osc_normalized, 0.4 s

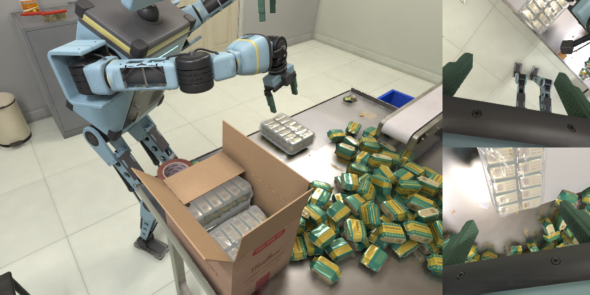R 577 122 196, 27 15 -95, 38 89 25, 110. L 443 268 444, 15 0 -99, 0 -100 0, 110. Camera 776 -860 751, -33 71 -62, 91 42 0

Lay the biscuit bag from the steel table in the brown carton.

[0.019, 0.039, -0.051, -0.004, 0.007, 0.000, -1.00, 0.000, 0.000, 0.000, 0.000, 0.000, 0.000, -1.00]
